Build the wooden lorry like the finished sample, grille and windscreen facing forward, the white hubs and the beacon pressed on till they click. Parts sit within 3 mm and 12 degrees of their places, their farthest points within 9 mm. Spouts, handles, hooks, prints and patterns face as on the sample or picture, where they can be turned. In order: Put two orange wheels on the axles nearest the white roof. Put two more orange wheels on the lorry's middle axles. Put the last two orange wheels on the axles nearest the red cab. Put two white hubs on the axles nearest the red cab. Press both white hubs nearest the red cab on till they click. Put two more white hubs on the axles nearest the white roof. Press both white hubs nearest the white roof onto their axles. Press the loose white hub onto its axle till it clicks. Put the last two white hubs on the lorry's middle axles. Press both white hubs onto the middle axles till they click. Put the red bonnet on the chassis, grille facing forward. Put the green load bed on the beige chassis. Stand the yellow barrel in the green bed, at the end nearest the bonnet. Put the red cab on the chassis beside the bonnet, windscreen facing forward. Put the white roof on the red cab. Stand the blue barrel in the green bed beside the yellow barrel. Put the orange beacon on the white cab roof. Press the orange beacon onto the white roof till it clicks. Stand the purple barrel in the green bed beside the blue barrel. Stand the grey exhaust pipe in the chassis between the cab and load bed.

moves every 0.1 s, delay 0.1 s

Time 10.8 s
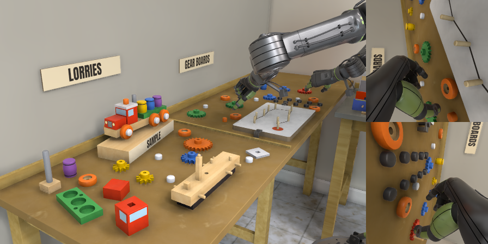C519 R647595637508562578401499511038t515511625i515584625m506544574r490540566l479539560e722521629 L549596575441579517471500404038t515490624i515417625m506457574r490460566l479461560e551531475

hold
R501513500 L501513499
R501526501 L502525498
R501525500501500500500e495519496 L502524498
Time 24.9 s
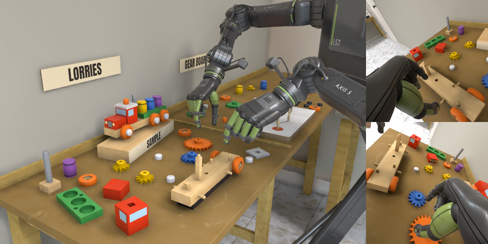C519 R513586502502599483425491435035t515512625i515581625m506544574r490541566l478539559e553515597 L526575442474595516587516546034t514487624i514420625m506457574r490460566l479461559e594547379

R507493542517511511500 L476475491481513489500
R505496525511507506500 L486484494488508493500
L496494498
hold
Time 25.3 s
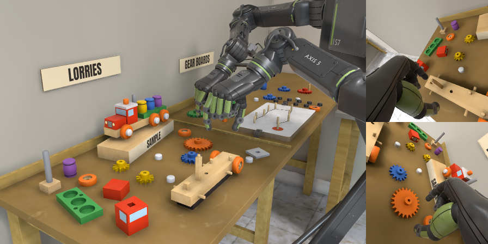C519 R514584518489599502417492444035t515512625i515581625m506544574r490541566l478539559e557515602 L518567438489599497595511529034t514487624i514420625m506457574r490460566l479461559e585539381

L501500499500500501500
hold
R501499500
hold
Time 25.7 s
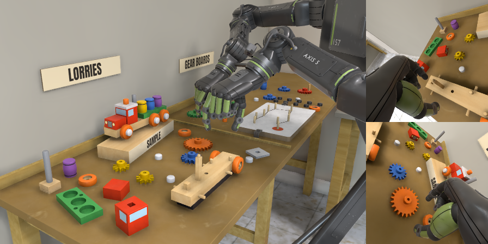C519 R514584517489599503418493444035t515512625i515581625m506544574r490541566l478539559e557515601 L518567438488599497595512529034t514487624i514420625m506457574r490460566l479461559e585540381

L502499500
hold
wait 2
B500500497
B499500489
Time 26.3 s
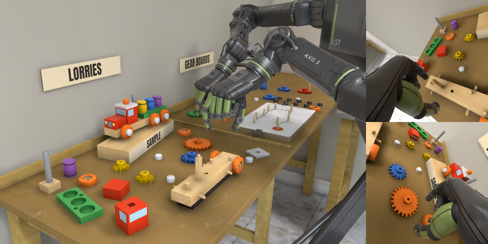C519 R514584518489599503417493444035t515512625i515581625m506544574r490541566l478539559e557515602 L518567438488599497595512529034t514487624i514420625m506457574r490460566l479461559e585540381

B498501478
B496502467
B495502456
B494502446
